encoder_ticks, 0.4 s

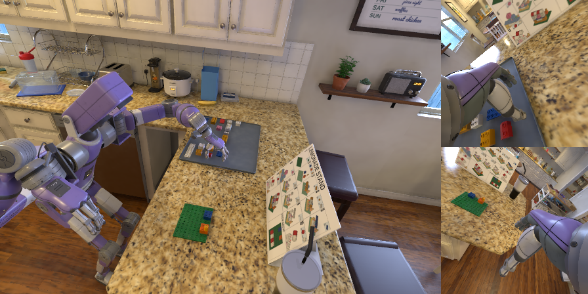R joints 140 80 -52 119 -84 108 -142, 382 -335 245, 0 0 -100, 100 0 0, 96, tips 15 -12 123, 21 106 124, 4 106 125, -13 107 122. L joints 122 62 -78 105 64 -78 53, 586 282 53, 0 0 -100, -99 -16 0, 70, tips 15 -4 125, 24 -89 126, 7 -89 125, -10 -40 66. Torso joints 338. Base. Camera 811 -610 782, -18 79 -58, 96 27 8
3644,2961,1456,3399,1097,3278,437,96,15,-12,123,21,106,124,4,106,125,-13,107,122,3437,2748,1158,3238,2771,1160,2646,70,15,-4,125,24,-89,126,7,-89,125,-10,-40,66,338,0,0,2048

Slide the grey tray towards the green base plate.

3643,2962,1456,3400,1097,3276,437,96,15,-12,123,21,106,124,4,106,125,-13,107,122,3412,2757,1126,3245,2737,1197,2680,70,15,-4,125,24,-90,125,7,-90,125,-10,-40,66,338,0,0,2048
